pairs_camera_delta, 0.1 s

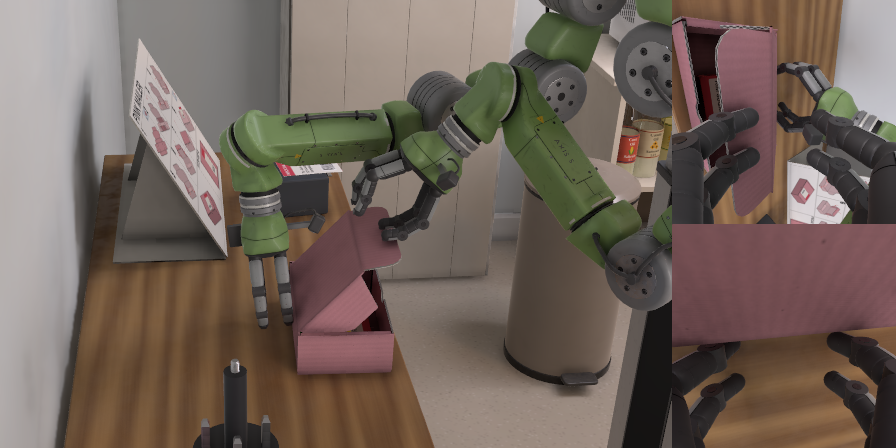R -92 126 1579, 11 96 25, 8 24 -97, 68, tips 19 -42 147, 18 42 147, -18 42 147, -18 -42 147. L 55 -13 1515, -71 66 26, -70 -60 -37, 40, tips 19 28 147, 18 -28 147, -18 -28 147, -18 28 147. Base. Camera 866, 3 -89 -45

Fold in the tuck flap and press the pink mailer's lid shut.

R: position x=+0 y=-1 z=+1 rotation rx=-0.1 ry=+0.4 rz=+0.6 grip=+1 thumb thumb_x=+0 thumb_y=+0 thumb_z=+0 index index_x=+0 index_y=+1 index_z=+0 middle middle_x=+0 middle_y=+0 middle_z=+0 ring ring_x=+0 ring_y=+0 ring_z=+0 | L: position x=+8 y=+20 z=+10 rotation rx=+0.6 ry=+1.8 rz=-3.7 grip=+1 thumb thumb_x=+0 thumb_y=+0 thumb_z=+0 index index_x=+0 index_y=-1 index_z=+0 middle middle_x=+0 middle_y=+0 middle_z=+0 ring ring_x=+0 ring_y=+1 ring_z=+0 | base forward=+0 left=+0 turn_left=+0.0
